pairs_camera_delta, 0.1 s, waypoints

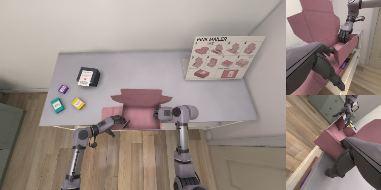R 127 145 808, 1 21 98, -100 1 1, 60, tips 15 9 125, 24 84 125, 5 84 125, -14 84 121, -36 84 109. L -147 210 775, 54 41 73, -58 81 -3, 96, tips 15 12 123, 26 -105 125, 5 -106 125, -16 -106 122, -40 -103 103. Base. Camera 1605, 0 -36 -93

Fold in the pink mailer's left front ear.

R: position x=+4 y=+10 z=+11 rotation rx=+0.0 ry=+1.9 rz=-0.7 grip=+1 thumb thumb_x=+0 thumb_y=+0 thumb_z=+0 index index_x=+0 index_y=-1 index_z=+1 middle middle_x=+0 middle_y=-1 middle_z=+0 ring ring_x=+0 ring_y=+0 ring_z=+0 little little_x=+0 little_y=+0 little_z=+0 | L: position x=+24 y=+18 z=-6 rotation rx=-0.8 ry=+0.8 rz=+0.2 grip=-1 thumb thumb_x=+0 thumb_y=+1 thumb_z=+0 index index_x=+0 index_y=-2 index_z=-1 middle middle_x=+0 middle_y=+1 middle_z=+0 ring ring_x=+0 ring_y=+0 ring_z=+0 little little_x=+0 little_y=+0 little_z=+0 | base forward=+0 left=+0 turn_left=+0.0
